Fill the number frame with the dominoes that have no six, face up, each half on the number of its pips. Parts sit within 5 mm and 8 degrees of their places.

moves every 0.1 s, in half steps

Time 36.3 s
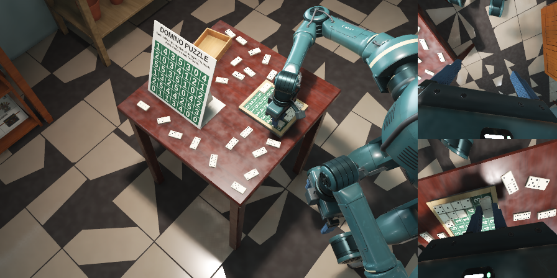C560 R555778432499600500434500425023e588726499 L566731333499600500520500402110e599707273

R500510498502500498500
R500520498
R500524500
R500520500
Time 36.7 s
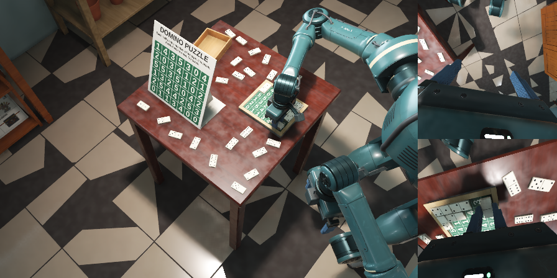C560 R555781431500600501434501425023e588728498 L566731333499600500520500402110e599707273

R499514496
R499506494
R501502494
R501500496500500500515
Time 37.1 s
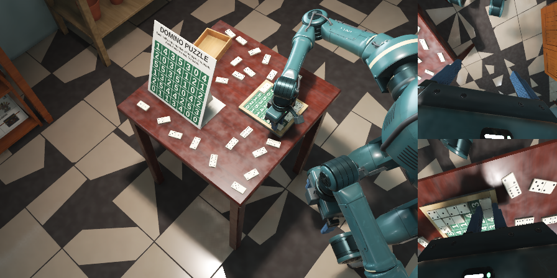C560 R555783431500600501434501425023e587729497 L566731333499600500520500402110e599707273

R500500498500500500511
hold
hold
hold
R500490500
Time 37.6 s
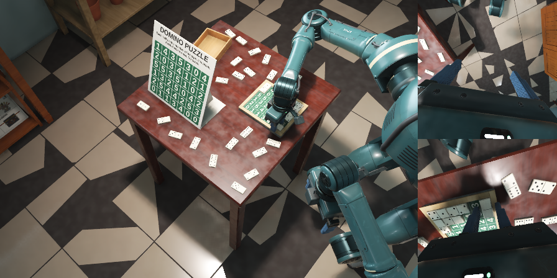C560 R555783430500600501434501425034e587729497 L566731333499600500520500402110e599707273

R499478504500500500495
R489472530
R478476561500502500500
R469484593500506500500
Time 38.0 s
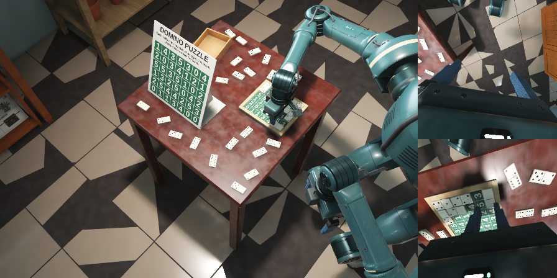C560 R553778436500600501433501425029e590725501 L566731333499600500520500402110e599707273

R462490612500508500500
R460496624500508500500
R460500624500508502500
R460504624500506502500
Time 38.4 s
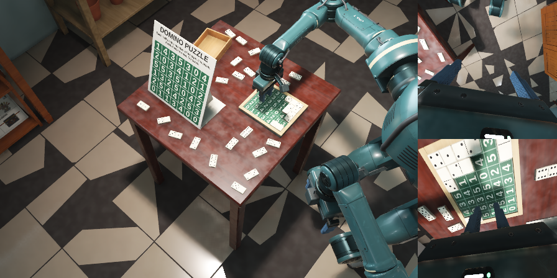C560 R545777461500600500429500429029e602718509 L566731333499600500520500402110e599707273

R460508624500506500500
R460510624502508500500
R461514620502508500500
R468520597502506500500
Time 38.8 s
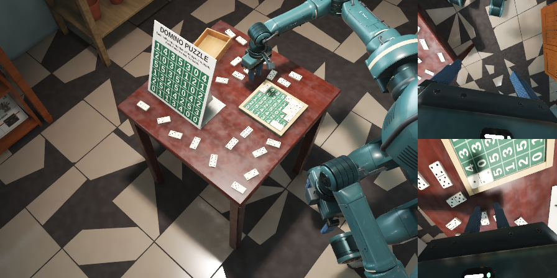C560 R537779487500600500426500433029e607715511 L566731333499600500520500402110e599707273

R476524570
R488518536
hold
hold
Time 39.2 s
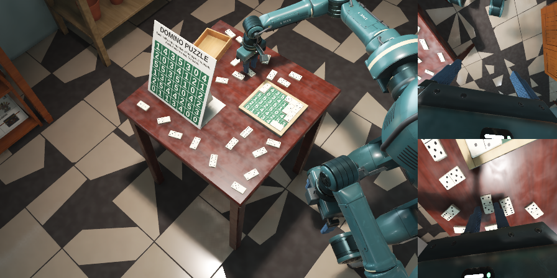C560 R534782497500600501425500434029e606716511 L566731333499600500520500402110e599707273

R500500498500502500500
R500500500
hold
R500510500
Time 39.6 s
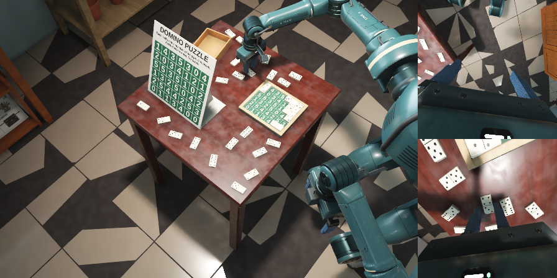C560 R534782497500600501424500435029e606716511 L566731333499600500520500402110e599707273

R500520498
R500522498
R500516500500500500487
R500508500
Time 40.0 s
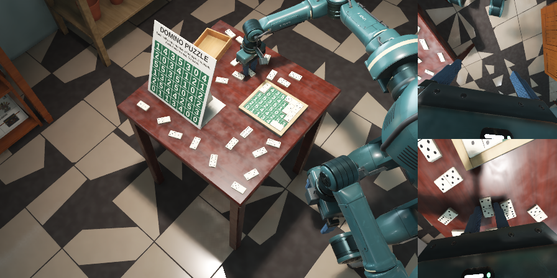C560 R534786496500600501424500435024e606717510 L566731333499600500520500402110e599707273

hold
hold
R500500500
R500490500
R500476498500504500490
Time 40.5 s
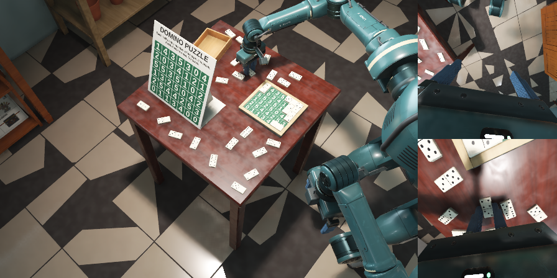C560 R534785496500600501424500435023e606717510 L566731333499600500520500402110e599707273

R508470492500528500500
R516472483500556500500
R523472472498586502500
R526474467498606502500
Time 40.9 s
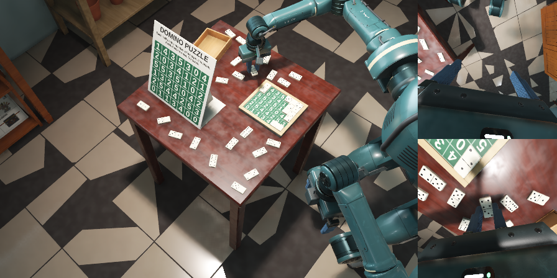C560 R537778492499600500403499476023e608714512 L566731333499600500520500402110e599707273

R531484464500616500500
R531494464500616498500
R531498462498616500500
R531500464498618500500
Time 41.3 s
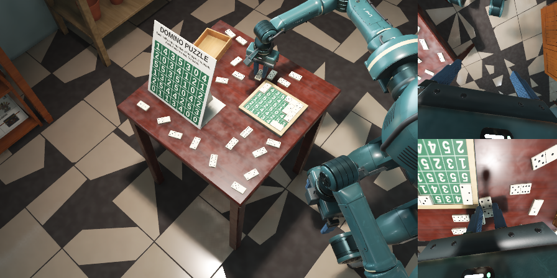C560 R544777484500600500418500557023e612712513 L566731333499600500520500402110e599707273

R531500464498618500500
R531500464500616500500
R531498464500616500500
R531498464500618500500
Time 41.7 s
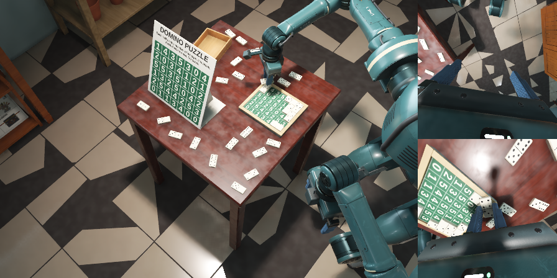C560 R550777477499600500488500599023e614710513 L566731333499600500520500402110e599707273

R531500464498618500500
R530504466498614500500
R525506471500594500500
R517508479500568500500
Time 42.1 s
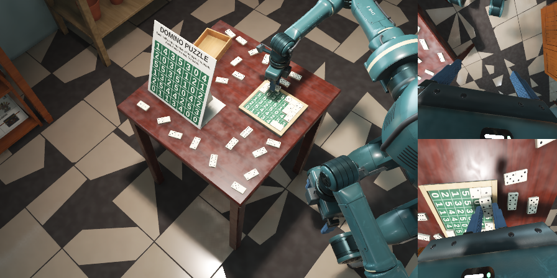C560 R556778470499600500557500582023e615709514 L566731333499600500520500402110e599707273

R509508488500538500500
R505504497
hold
hold
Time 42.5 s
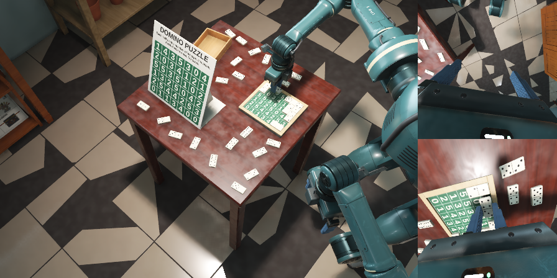C560 R557779469499600500566500575023e615709514 L566731333499600500520500402110e599707273

R500504500498500498500
R500510498
R500518498
R500520500
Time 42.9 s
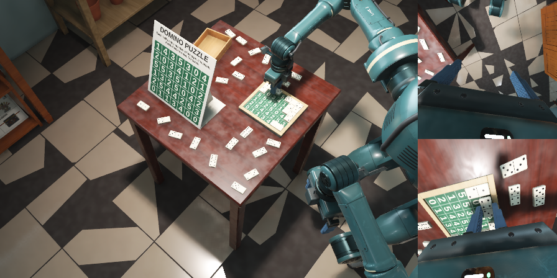C560 R557781469500600500566500575023e615710514 L566731333499600500520500402110e599707273

R499514504
R499506506
R499502506
R499502504500500500514
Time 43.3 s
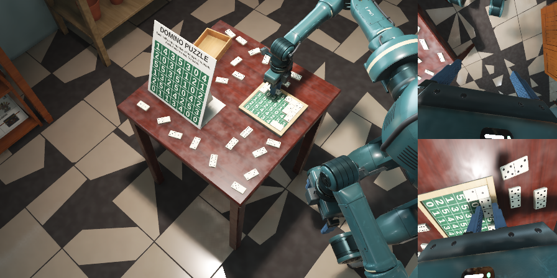C560 R557782470500600499566500575023e615710514 L566731333499600500520500402110e599707273

R500500502500500500511
R500500502
hold
R500498500
R500488500
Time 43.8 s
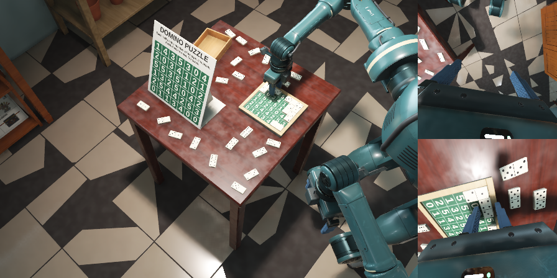C560 R557782470500600499566500575034e615710514 L566731333499600500520500402110e599707273

R497478503500496500500
R481474522502476500500
R459476546502450500500
R437482568500428500500
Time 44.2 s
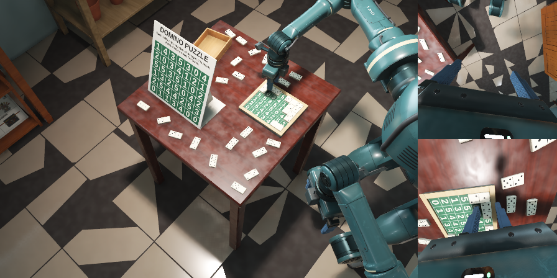C560 R552778475500600500552500586034e615710514 L566731333499600500520500402110e599707273

R426490584500412500500
R422498589500404500500
R420504591500402500500e460524487
R421510589500404502500e451524481
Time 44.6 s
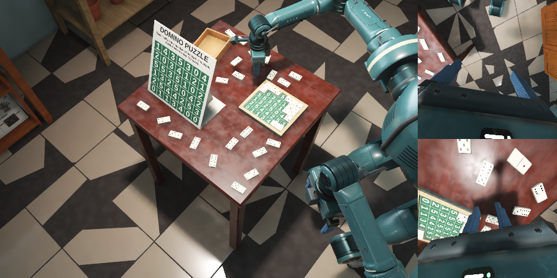C560 R537777493501600499488501599034e608714512 L566731333499600500520500402110e599707273

R423514587502406502500
R433522577502418500500
R448526560502434500500
R467520538502458502500
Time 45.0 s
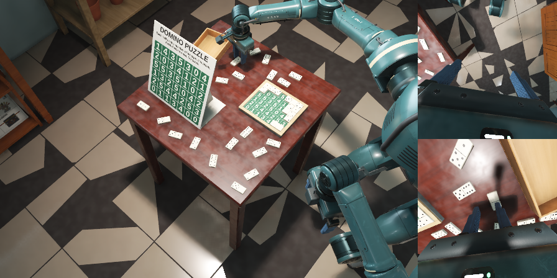C560 R523780509501600499435501576034e597720506 L566731333499600500520500402110e599707273

R484510517502482502500
hold
hold
R500502500
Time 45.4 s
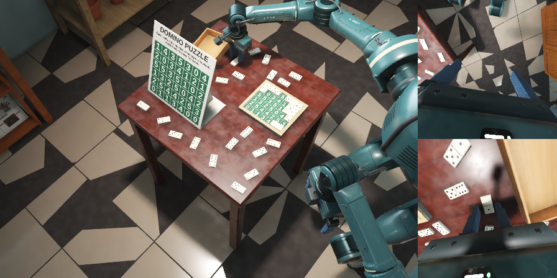C560 R521782511500600500429500571034e595721505 L566731333499600500520500402110e599707273

R500512502
R500524502
R500524500
R500516498500498500482
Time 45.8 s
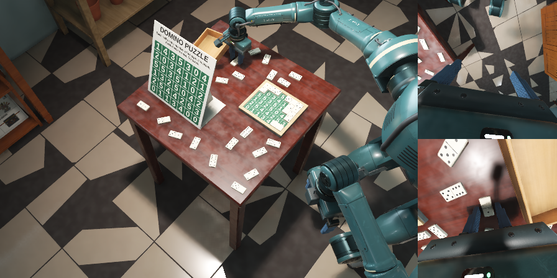C560 R521785511500600500430500571034e595722504 L566731333499600500520500402110e599707273

R500508498
hold
hold
R500498500
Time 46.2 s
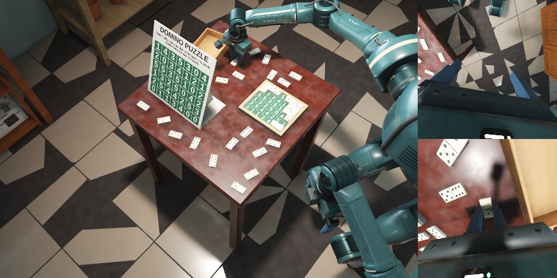C560 R521786511500600500429500570023e595722504 L566731333499600500520500402110e599707273

R500488500
R499476496500504500490
R504470472500520500500
R510470445500540500500
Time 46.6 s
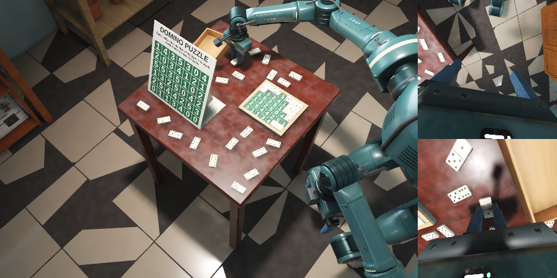C560 R522781507500600500436500577023e596721505 L566731333499600500520500402110e599707273

R517474418500560500500
R521478398500574500500
R523484388498580500500
R523486388498582500500
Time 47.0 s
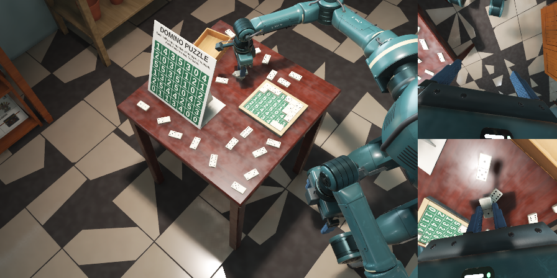C560 R526777486499600500484500599023e598720506 L566731333499600500520500402110e599707273

R523492388498582500500
R522496386500582500500
R521500388498582500500
R522504392498580500500e466514476
